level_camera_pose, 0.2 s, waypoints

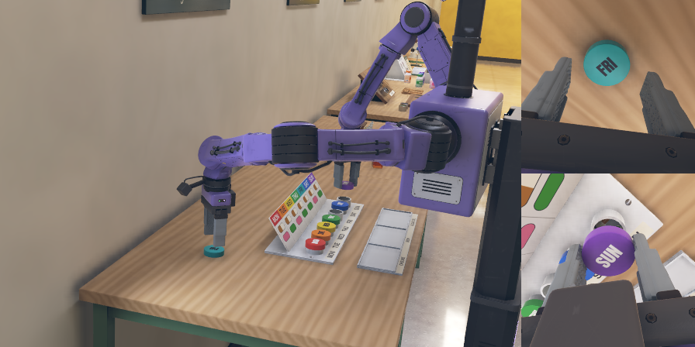R 300 585 2017, 0 100 0, 84 0 54, 50. L -76 619 1594, 1 100 0, -35 0 94, 70. Base. Camera 660, 2 27 96, 100 -6 0
R575646754500600500584500554050 L481655649501600500465500594070 B500500500

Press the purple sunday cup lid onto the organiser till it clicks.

R575652754500600500584500555037
